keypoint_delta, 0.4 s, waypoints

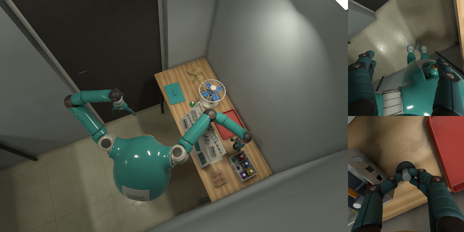R 513 1636 467, 1 100 4, 13 -4 99, 12, tips 0 -16 146, 12 13 147, -12 14 147. L -323 1333 606, 0 100 -1, 99 0 -17, 126, tips 0 75 145, 12 -74 147, -12 -74 147. Base. Camera 1681, 1 92 40, 100 -1 0

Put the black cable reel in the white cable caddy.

R500475496501499510499501486t500515492i500487494m500488494 L500500499499501502499500502 B500500500
